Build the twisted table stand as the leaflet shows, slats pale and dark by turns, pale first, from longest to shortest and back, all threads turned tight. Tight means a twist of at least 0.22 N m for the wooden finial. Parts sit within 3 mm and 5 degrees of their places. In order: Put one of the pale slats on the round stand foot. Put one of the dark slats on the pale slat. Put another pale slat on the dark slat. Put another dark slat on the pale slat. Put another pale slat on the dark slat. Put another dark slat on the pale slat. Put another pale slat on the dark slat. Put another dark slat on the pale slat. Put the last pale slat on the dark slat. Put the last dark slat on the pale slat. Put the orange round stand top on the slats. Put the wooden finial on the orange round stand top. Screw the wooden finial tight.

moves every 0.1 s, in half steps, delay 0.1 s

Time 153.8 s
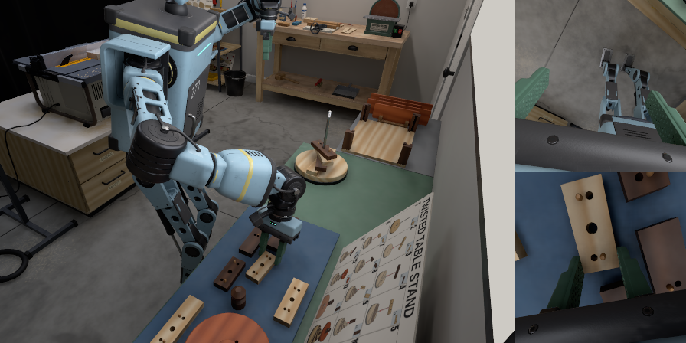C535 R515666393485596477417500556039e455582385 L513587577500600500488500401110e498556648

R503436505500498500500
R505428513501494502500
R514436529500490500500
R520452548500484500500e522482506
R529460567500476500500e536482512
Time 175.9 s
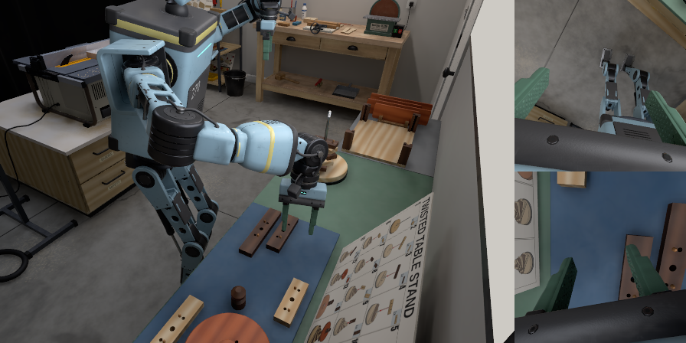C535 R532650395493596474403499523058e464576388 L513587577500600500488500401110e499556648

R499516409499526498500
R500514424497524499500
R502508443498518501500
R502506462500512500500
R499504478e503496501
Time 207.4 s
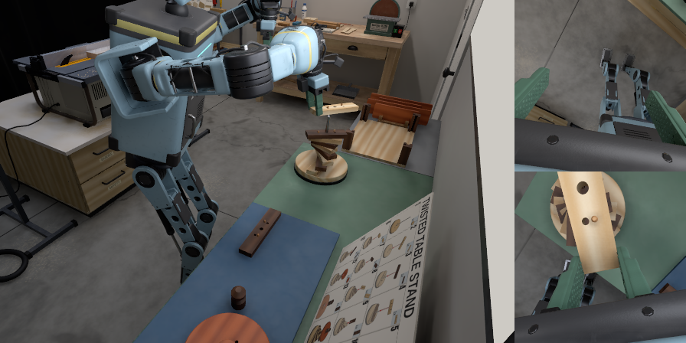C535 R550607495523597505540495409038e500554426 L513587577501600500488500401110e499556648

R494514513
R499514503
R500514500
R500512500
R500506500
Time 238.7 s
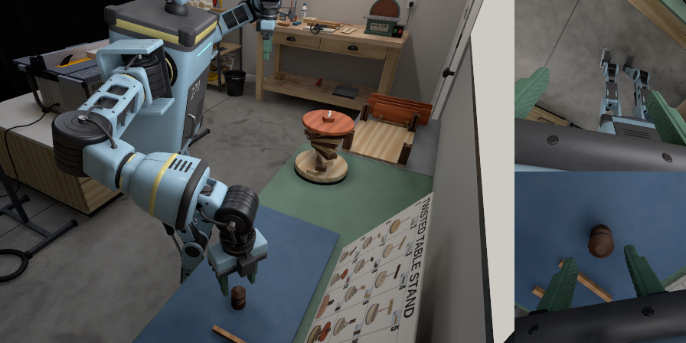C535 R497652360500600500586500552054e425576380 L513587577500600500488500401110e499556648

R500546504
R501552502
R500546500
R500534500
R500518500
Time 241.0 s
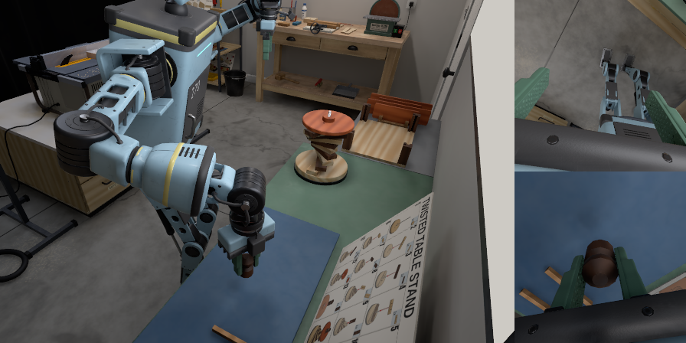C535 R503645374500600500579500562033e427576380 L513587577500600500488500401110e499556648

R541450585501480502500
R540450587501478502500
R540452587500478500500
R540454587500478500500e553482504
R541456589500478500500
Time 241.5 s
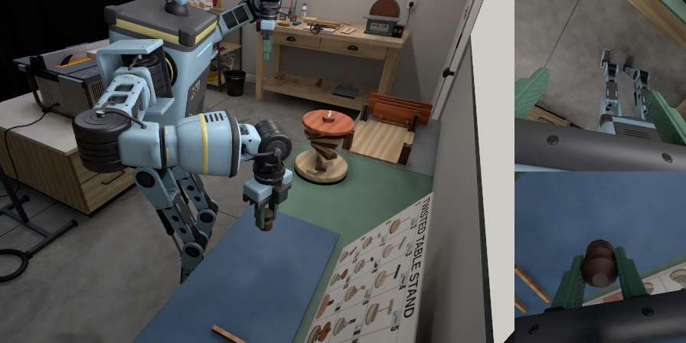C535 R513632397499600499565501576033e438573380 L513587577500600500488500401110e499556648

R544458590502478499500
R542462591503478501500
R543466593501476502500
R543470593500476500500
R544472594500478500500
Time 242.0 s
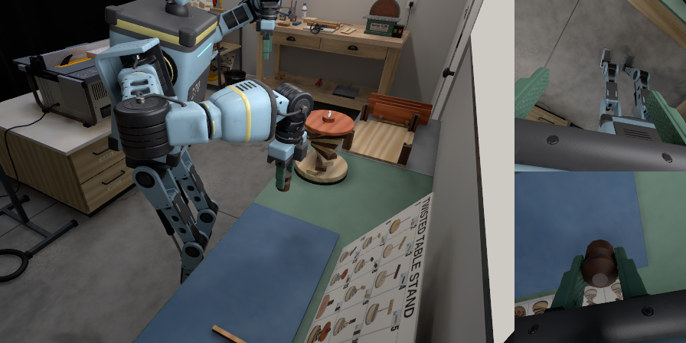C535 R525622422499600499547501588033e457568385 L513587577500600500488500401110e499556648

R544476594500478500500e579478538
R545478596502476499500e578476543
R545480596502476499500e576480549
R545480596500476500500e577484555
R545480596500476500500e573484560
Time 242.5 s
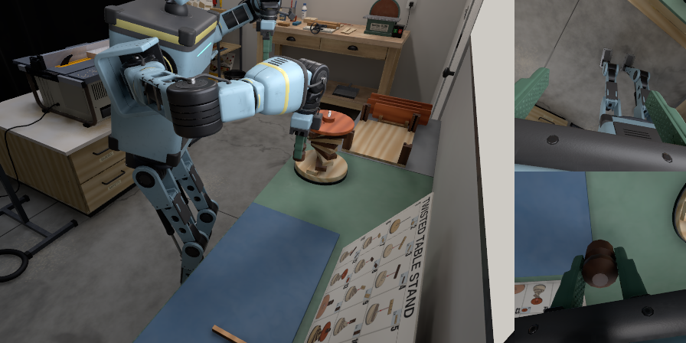C535 R537616448499600499526501596033e479563398 L513587577500600500488500401110e499556648

R544480594502476499500e569486564
R544478594502476499500e565486569
R544480594499476498500e564486576
R545482596499476498500e560490581
R545480596502476499500e553490585
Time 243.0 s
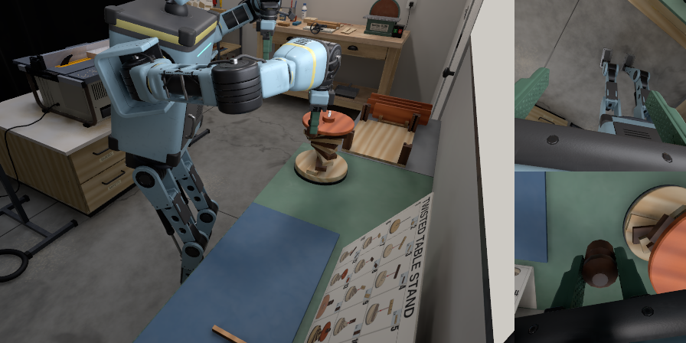C535 R549610474500600498504502600033e497559418 L513587577500600500488500401110e499556648

R544480594502478499500e546490589
R542482591500478500500e541490592
R536484580499480498500
R531488567499484498500
R522490547502488499500
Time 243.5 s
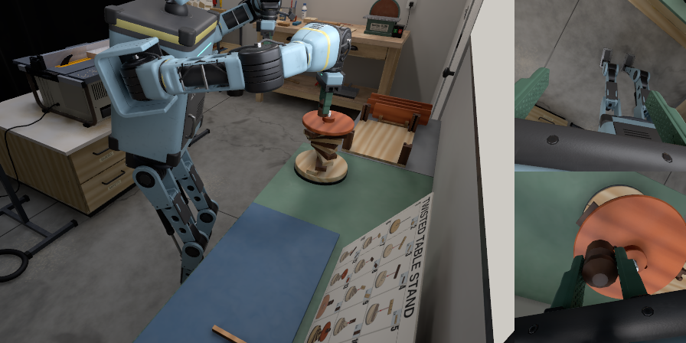C535 R559606497500600498485502599033e507557441 L513587577500600500488500401110e499556648

R514494529502492499500
R507496512
hold
hold
R512502509
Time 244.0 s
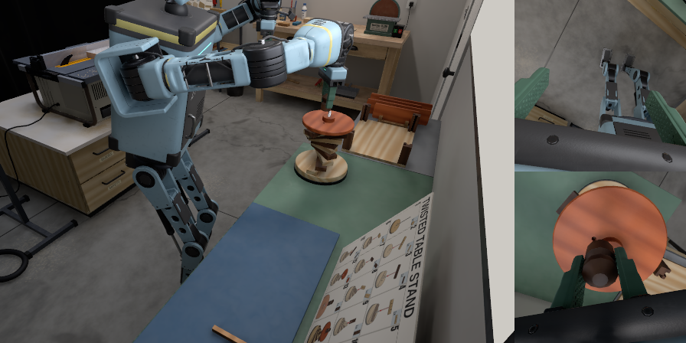C535 R561605501500600499481501598033e508557446 L513587577500600500488500401110e499556648

R523504517
R524508518
R517510513
R507512505
R503514501
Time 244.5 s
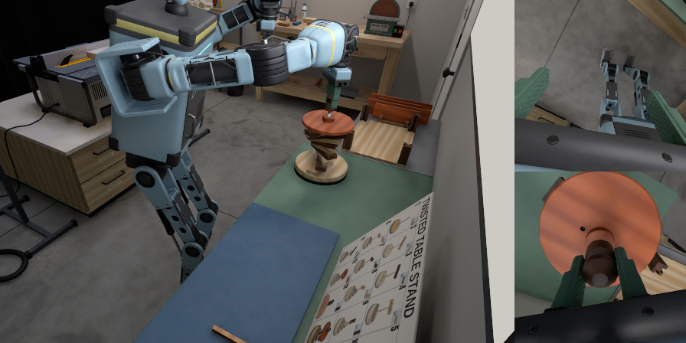C535 R566607505500600499481501598033e509559453 L513587577500600500488500401110e499556648

R500514500
R500512500
hold
hold
hold
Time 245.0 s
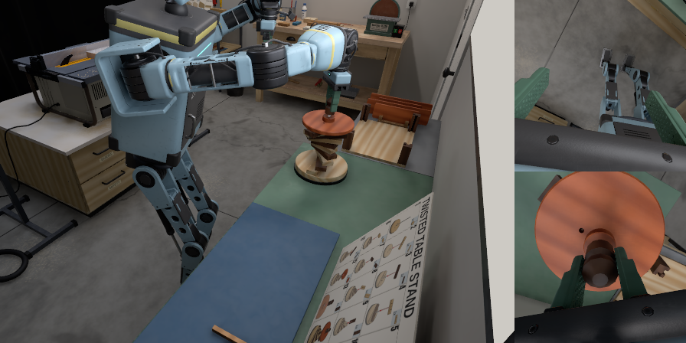C535 R566609505500600499481501598033e510560452 L513587577500600500488500401110e499556648

R500504500
R500508500
R500508500
R500504500500506500500
R500502500500544500500e500492500
R500502500500584500500
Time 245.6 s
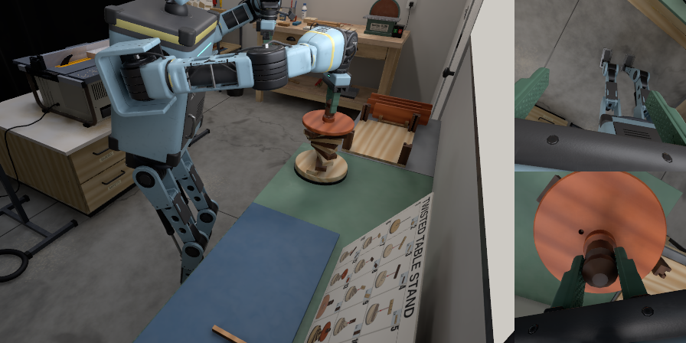C535 R566611505500600499487501599033e510560452 L513587577500600500488500401110e499556648

R500502500500602500500
R500502500500604500500e497494499
R500502500500604500500
R500502500500606500500
R500502500500606500500e498492501
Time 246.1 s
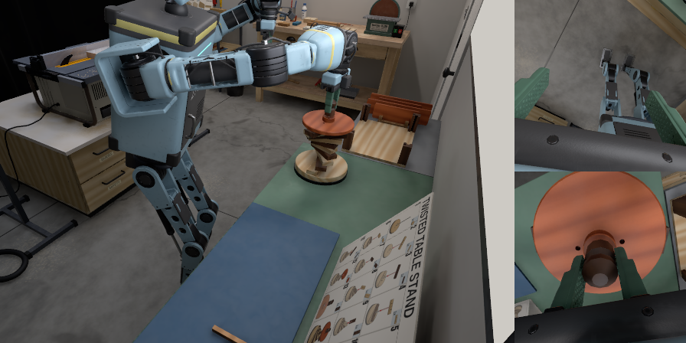C535 R566611505500600499573500569033e509559452 L513587577500600500488500401110e499556648

R500502500500606500500
R500502500500606500500
R500502500500606500500e498490501
R500502500500606500500
R500502500500606500500
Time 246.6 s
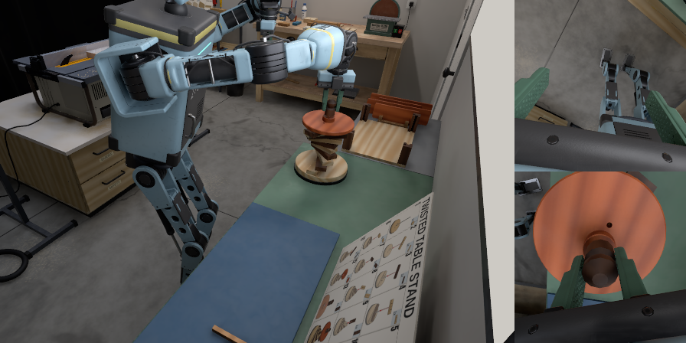C535 R566611505501600499597499477033e509556452 L513587577500600500488500401110e499556648

R500502500500606500500e499490503
R501502502500604500500
R501502502500604500500
R501502502500606500500e498490504
R501502502500606500500
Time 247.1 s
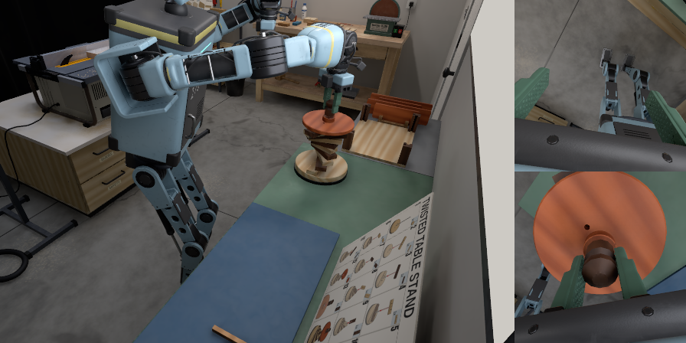C535 R565611505501600499535499406033e508554453 L513587577500600500488500401110e499556648

R501502502500606500500
R501502502500606500500e498488505
R501502502500606500500
R501502502500604500500
R500502500500606500500e497488506
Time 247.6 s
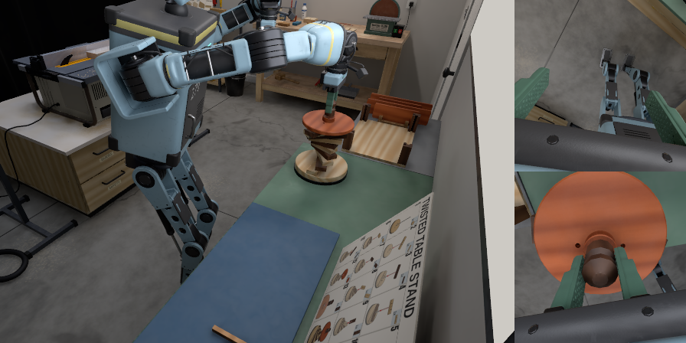C535 R565611505500600498441499420033e508552454 L513587577500600500488500401110e499556648

R500500500500606500500
R500502500500604500500
R500500500500604500500e496486505
R500500500500600500500
R500500500500568500500
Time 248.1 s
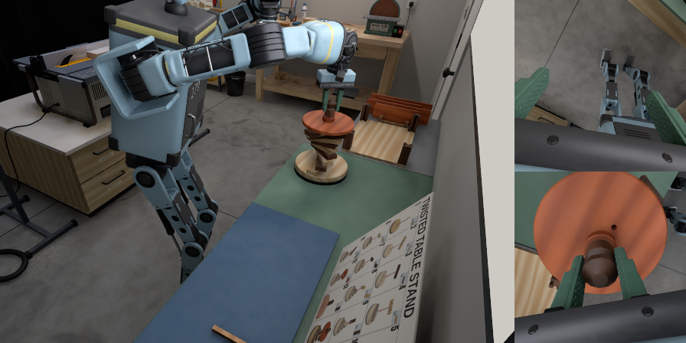C535 R566611505500600499400500504033e507548456 L513587577500600500488500401110e499556648

R500500500500532500510
R500500500500512500500
hold
hold
R500500500500492500500
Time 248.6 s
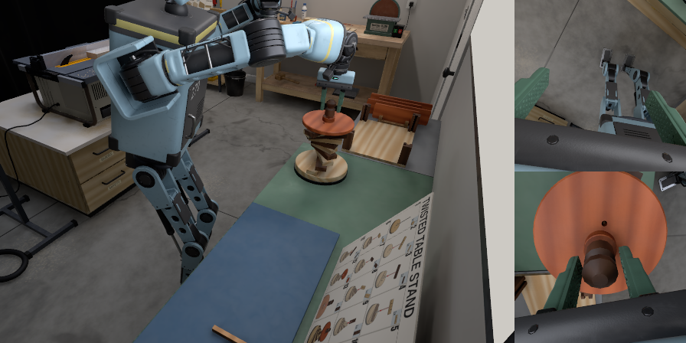C535 R566611505500600499404500528043e507548456 L513587577500600500488500401110e499556648

R500500500500454500500
R500502500500416500500e502508496
R500502500500398500500
R500500500500394500500
R499500498500394500500e504510495
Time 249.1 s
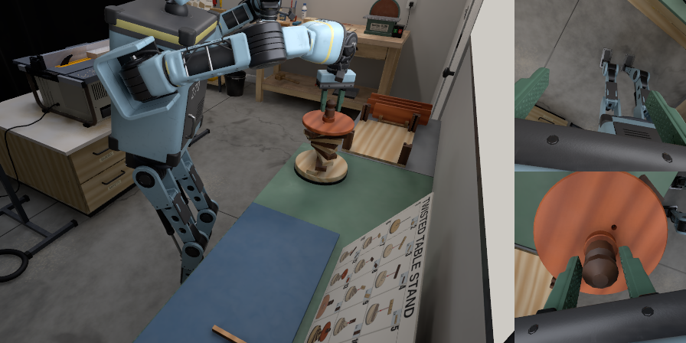C535 R566611505500600499406500467043e508551454 L513587577500600500488500401110e499556648

R499500498500394500500
R500500500500394500500
R500502500500392500500e503510498
R500500500500394500500
R500500500500394500500
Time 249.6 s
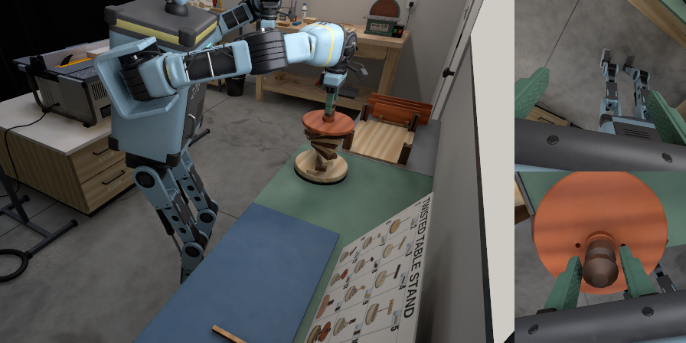C535 R565611505501600499477499403043e508553453 L513587577501600500488500401110e499556648

R500502500498394501500e502510499
R502500499500394500500
R500500500500394500500
R499502498500392500500e501506497
R500500500500392500500
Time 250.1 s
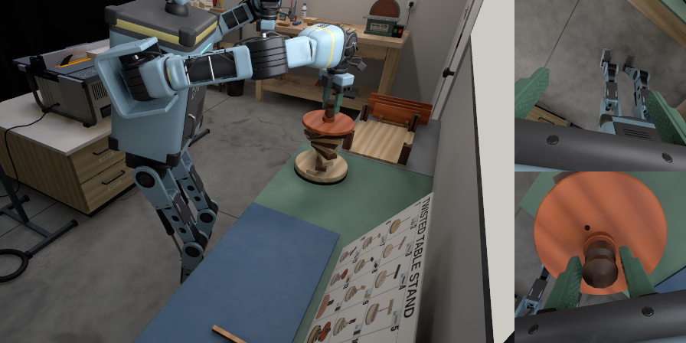C535 R565611505500600499569499427043e509556452 L513587577500600500488500401110e499556648

R500498500500394500500
R500502500500394500500e502508499
R502500499499394498500
R502500499499394498500
R500502500500394500500e502508499
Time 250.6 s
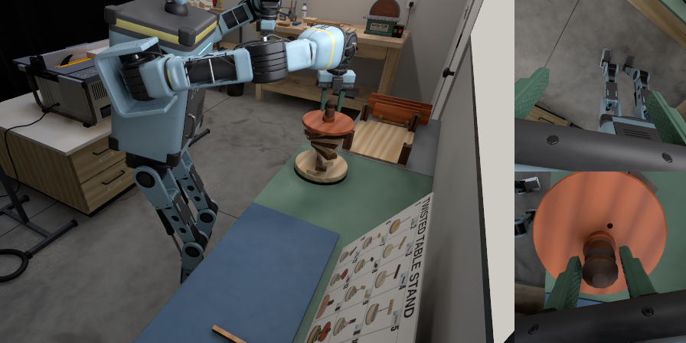C535 R566611505501600499598499518043e509558452 L513587577500600500488500401110e499556648

R500500500500394500500
R500500500500392500500
R500502500500392500500e503506501
R500500500500394500500
R501498502500394500500
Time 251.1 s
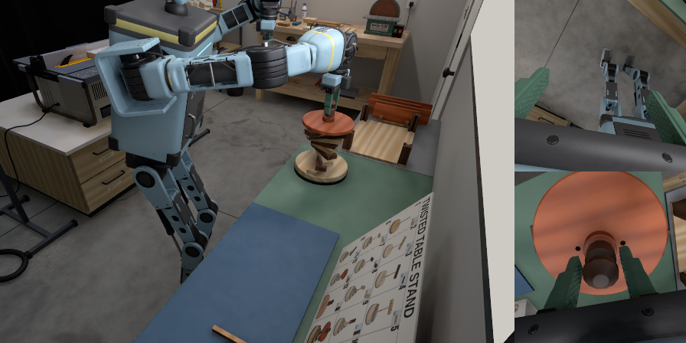C535 R566611505500600499538500593043e509560452 L513587577500600500488500401110e499556648

R500500500500400500500e501504502
R500500500500432500500
R500500500500468500460
R500502500500488500460
R500502500500496500460
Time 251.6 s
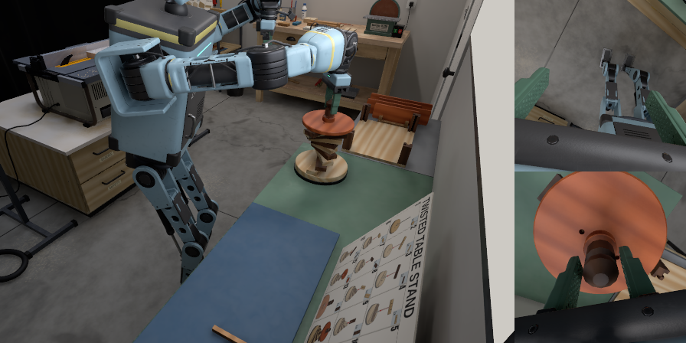C535 R566611505500600499476501597034e510561452 L513587577500600500488500401110e499556648

hold
hold
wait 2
R500500500500546500500
R500500500500590500500e500492500
R500500500500606500500
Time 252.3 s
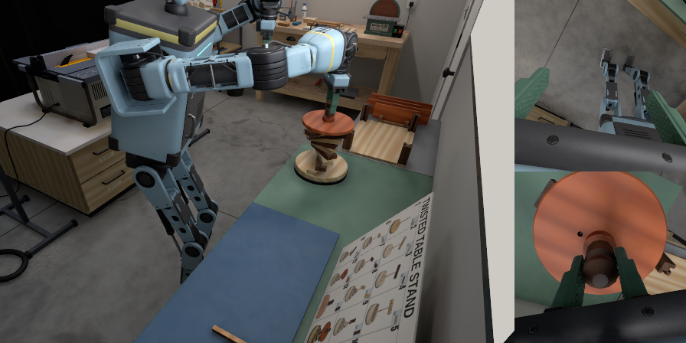C535 R566611505500600499508501600033e510560452 L513587577500600500488500401110e499556648

R500500500500606500500
R500500500500606500500e498492501
R499500498500606500500
R499500498500608500500
R500500500500608500500e498490501
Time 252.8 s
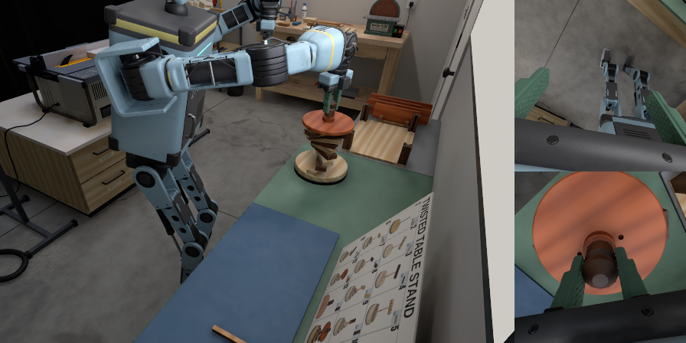C535 R566611505501600499588500548033e509559452 L513587577500600500488500401110e499556648

R500500500500608500500
R500500500500606500500
R500500500500606500500e499490503
R500500500500606500500
R500500500500608500500
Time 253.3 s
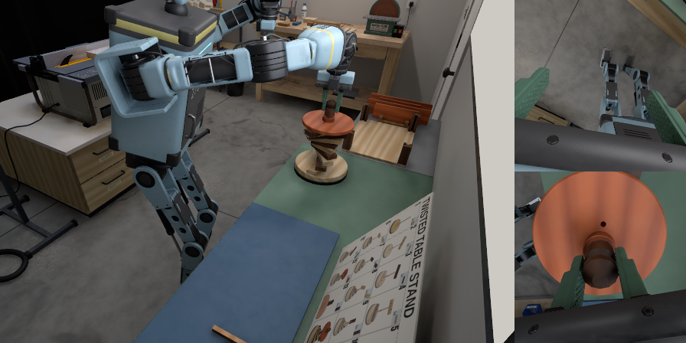C535 R566611505501600499588499452033e509556452 L513587577500600500488500401110e499556648

R500500500500608500500e498490504
R500500500500606500500
R500500500500606500500
R500500500500608500500e498488504
R500500500500608500500
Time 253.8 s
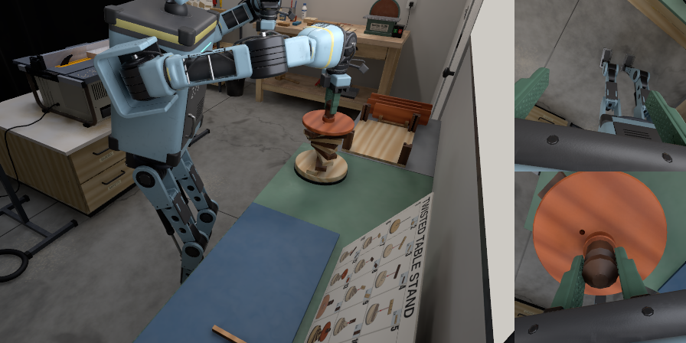C535 R566611505501600498507498400033e508554453 L513587577500600500488500401110e499556648

R500500500500606500500
R500500500500606500500e496486505
R500500500500606500500
R500500500500608500500
R500500500500608500500e498488504
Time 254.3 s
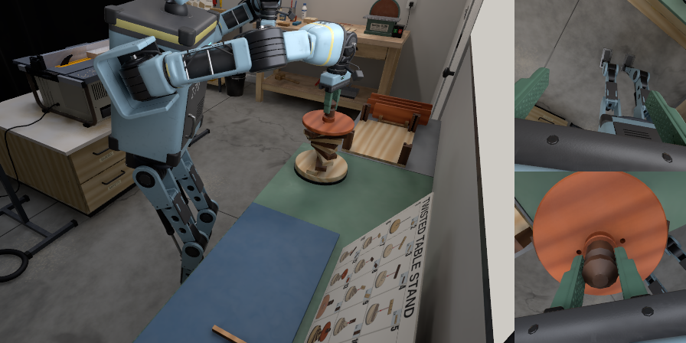C535 R566611505500600498420499440033e508551454 L513587577500600500488500401110e499556648

R500500500500606500500
R500500500500606500500
R500498500500600500500e494484506
R500498500500568500500
R500498500500532500510
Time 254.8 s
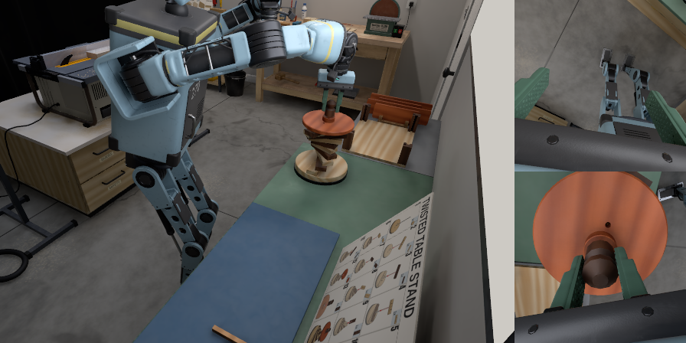C535 R566611505500600499403500524033e507548456 L513587577501600500488500401110e499556648

R500498500500512500500
hold
hold
R500502500500492500500
R500502500500454500500
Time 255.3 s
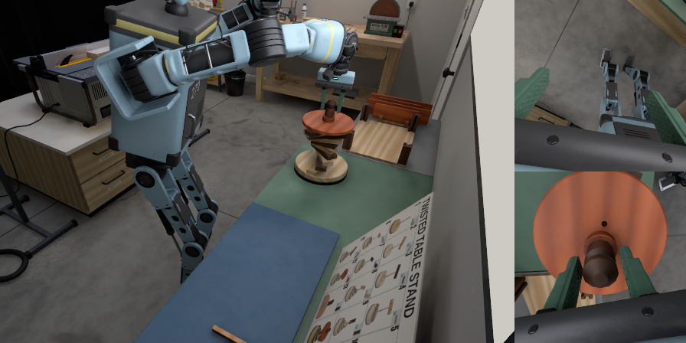C535 R566611505500600499404500527043e507548456 L513587577500600500488500401110e499556648

R500500500500416500500
R500500500500398500500e502510495
R500500500500394500500
R500500500500392500500
R499502498500392500500e503510494
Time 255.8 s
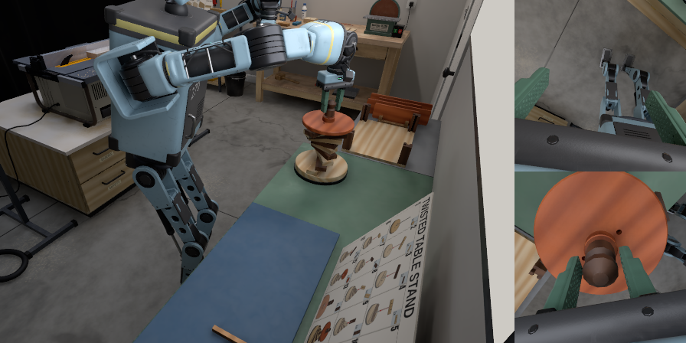C535 R566611505500600498419499441043e508552454 L513587577500600500488500401110e499556648

R499500498500394500500
R500500500500394500500
R500500500500394500500e502512496
R500500500500394500500
R500500500500392500500e501506497
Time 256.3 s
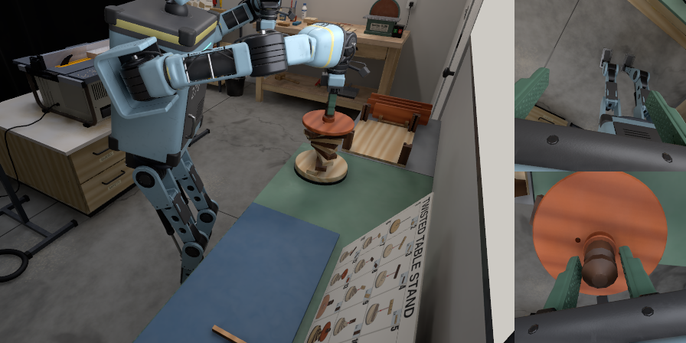C535 R565611505501600499506499400043e508554453 L513587577501600500488500401110e499556648

R500502500500392500500
R500500500500394500500
R500500500500394500500e502506499
R499500498500394500500
R500500500500392500500
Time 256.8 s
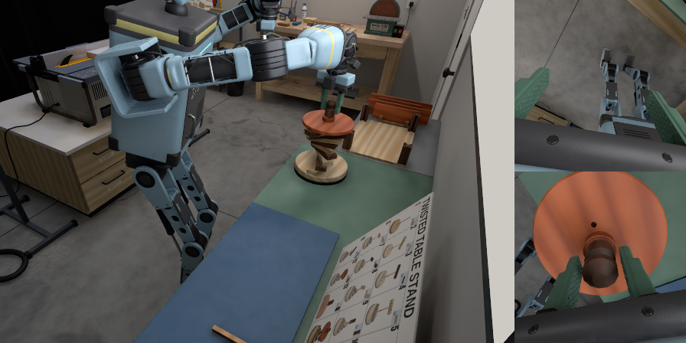C535 R565611505501600499587499451043e509556452 L513587577500600500488500401110e499556648

R500502500500392500500e502508499
R502500499499394498500
R502498499499394498500
R500500500500394500500e501506502
R500502500500394500500
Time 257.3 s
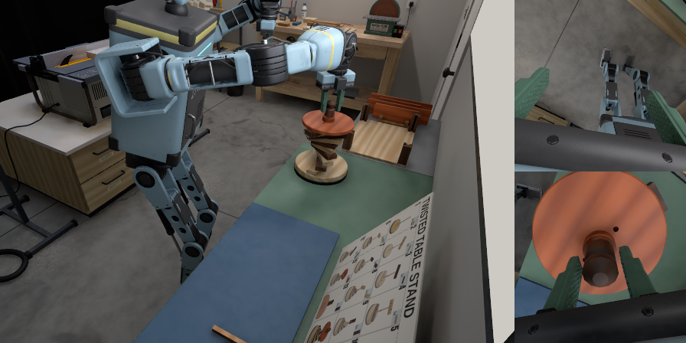C535 R566611504500600499588500547043e509559451 L513587577500600500488500401110e499556648

R501500502500392500500
R500502500498392501500e503506501
R500500500500392500500
R500500500500394500500
R500496500500400500500e498502501
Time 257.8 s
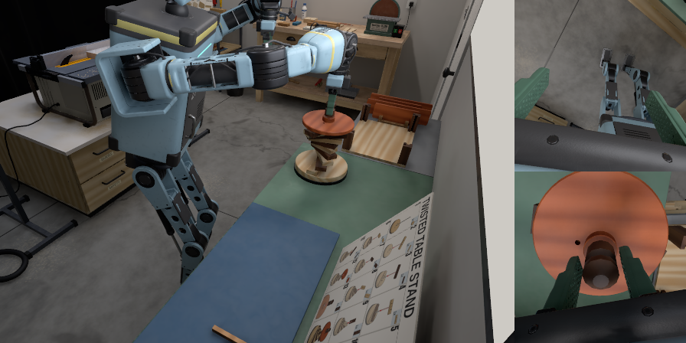C535 R566611505500600499508501600043e510561451 L513587577500600500488500401110e499557648

R500500500500432500500
R500502500500468500460
R500504500500488500460
R500500500500498500466
hold
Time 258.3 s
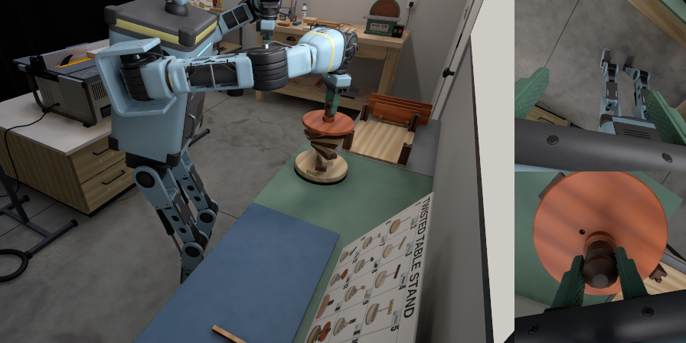C535 R566611505500600499475501597033e510561452 L513587577500600500488500401110e499556648

hold
hold
R500500500500544500500
R500500500500588500500e497490499
R500500500500604500500
R499500498500606500500
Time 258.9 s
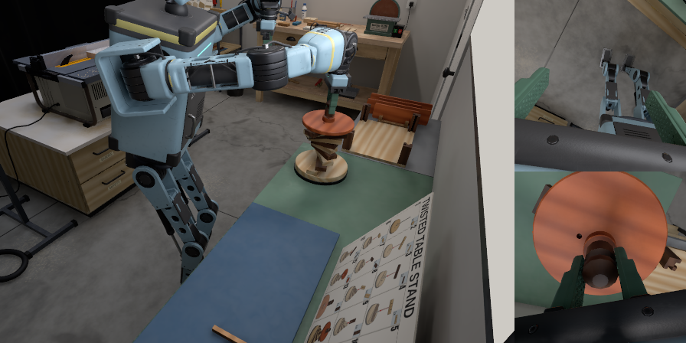C535 R566611505500600499516501599033e509560452 L513587577501600500488500401110e499556648

R499500498500608500500
R499500498500608500500e497490499
R499500498500606500500
R499500498500606500500
R499500498500608500500e500490500
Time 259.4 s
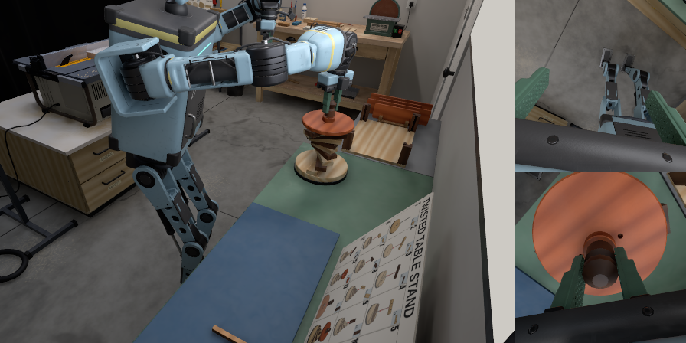C535 R566611505500600499592500540033e509559452 L513587577500600500488500401110e499556648

R499500498500608500500
R499500498500606500500
R499500498500606500500e499490503
R499500498500608500500
R499500498500608500500
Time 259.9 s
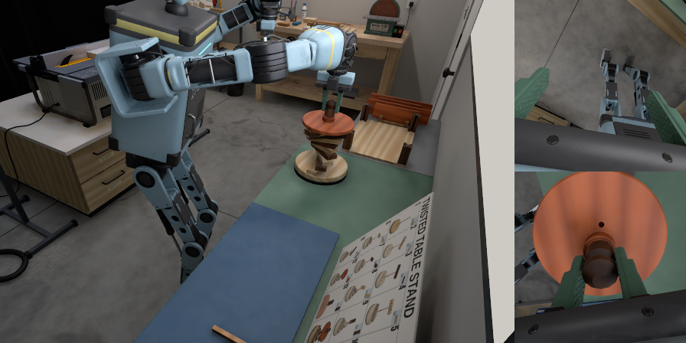C535 R566611505501600499583499444033e509556452 L513587577500600500488500401110e499556648

R497500499500606500500e499488503
R497500499500606500500
R497500499500606500500
R497500499500606500500e498488505
R498500501500608500500
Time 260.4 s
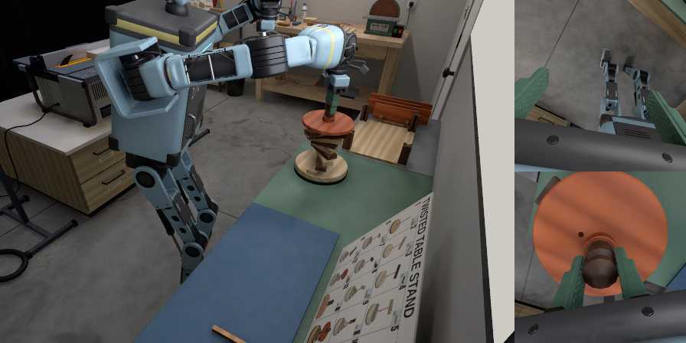C535 R566612505501600499498499400033e508554453 L513587577500600500488500401110e499556648

R498500501500606500500
R498500501500606500500e497486506
R498500501500606500500
R498500501500608500500
R500500500500606500500e497486506
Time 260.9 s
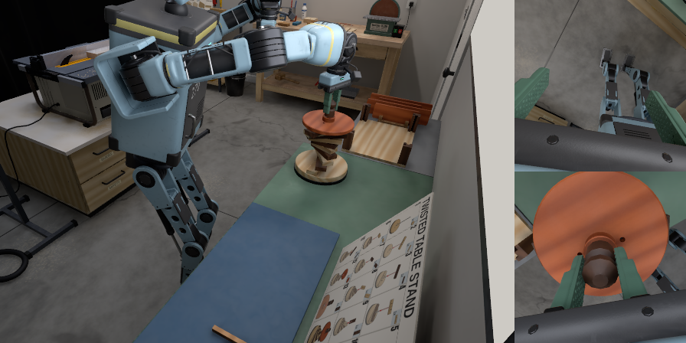C535 R566612505500600498415499448033e508551454 L513587577500600500488500401110e499556648

R500500500500606500500
R500500500500602500500
R500500500500568500500
R500500500500532500510
R500500500500512500500
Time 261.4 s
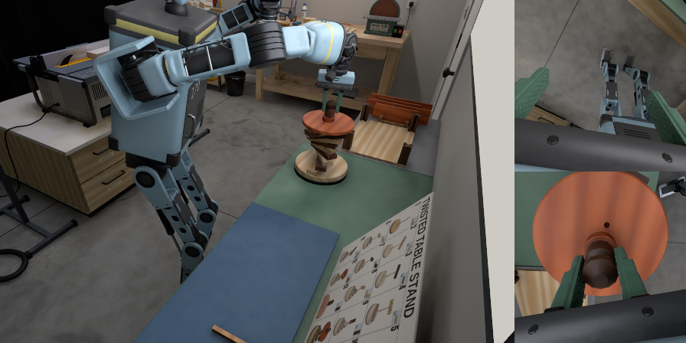C535 R566612505500600498403500525033e507549455 L513587577500600500488500401110e499556648

hold
hold
R500500500500492500500
R500500500500454500500e500500500
R500500500500414500500
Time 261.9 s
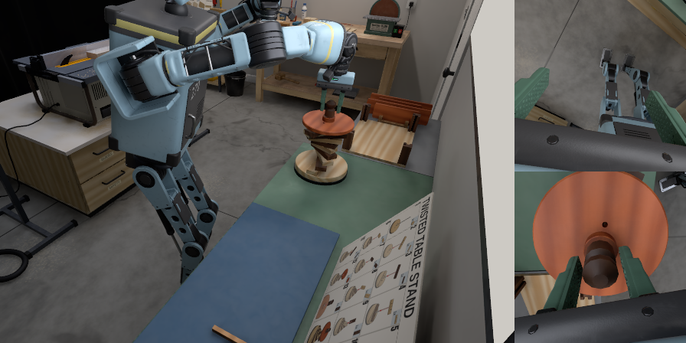C535 R566612505500600498402500522043e507549455 L513587577500600500488500401110e499556648

R500498500500396500500
R500500500500394500500e504512495
R500502500500394500500
R500500500500394500500e502508495
R499500498500394500500
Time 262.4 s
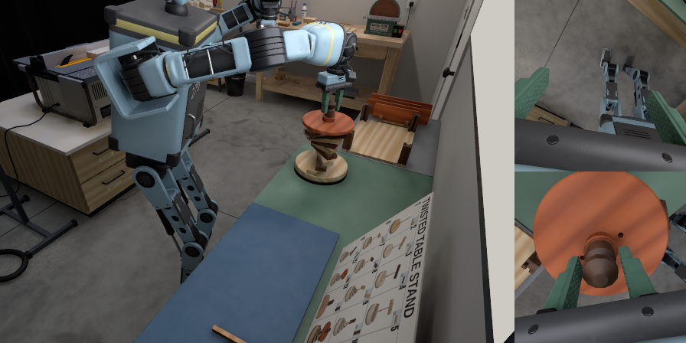C535 R565612505501600499426499432043e508552454 L513587577500600500488500401110e499556648

R499500498500392500500
R498500501498392501500e502510499
R498500501498392501500
R500500500500394500500e501506497
R500502500501394502500
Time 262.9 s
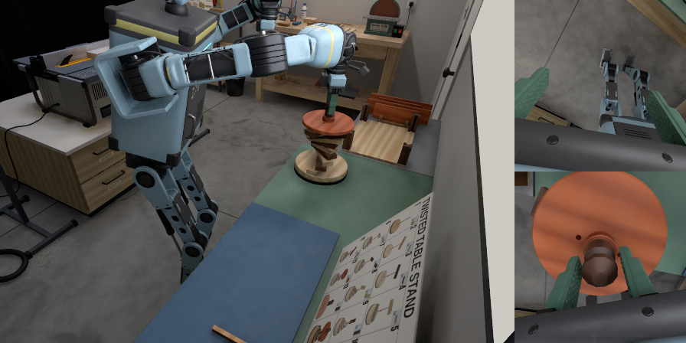C535 R565611505501600498518498402043e508555452 L513587577501600500488500401110e499556648

R502500499500392500500
R502502499500392500500e501508497
R499500498500394500500
R500498500500394500500
R500500500500392500500e502508499
